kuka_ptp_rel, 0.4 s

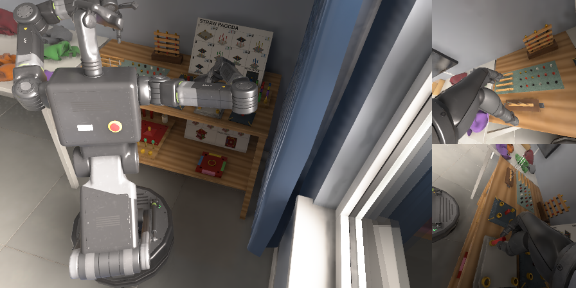R joints 79 122 -78 126 126 -55 -58, 271 -416 848, 0 0 -100, 64 77 0, 3, tips 15 33 125, 16 58 126, 6 45 65, -10 41 58, -21 41 52. L joints 124 8 -81 90 77 -97 80, 500 -61 1050, 0 0 -100, -100 0 0, 96, tips 15 12 123, 21 -106 124, 4 -106 125, -13 -107 122, -28 -104 102. Torso joints 173. Base. Camera -952 -215 1757, 69 -17 -70, -17 -98 8

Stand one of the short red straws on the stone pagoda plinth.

R: PTP_REL {A1 0.47, A2 0.56, A3 5.40, A4 -1.20, A5 2.04, A6 -4.42, A7 2.75}
R: GRIP(16.9)
R: SET_thumb({thumb_x 0.3, thumb_y -11.7, thumb_z 0.0})
R: SET_index({index_x -1.0, index_y 12.1, index_z 0.0})
R: SET_middle({middle_x 0.0, middle_y 0.1, middle_z 2.2})
R: SET_ring({ring_x 0.1, ring_y -2.2, ring_z 2.9})
R: SET_little({little_x -0.4, little_y 0.0, little_z 1.0})
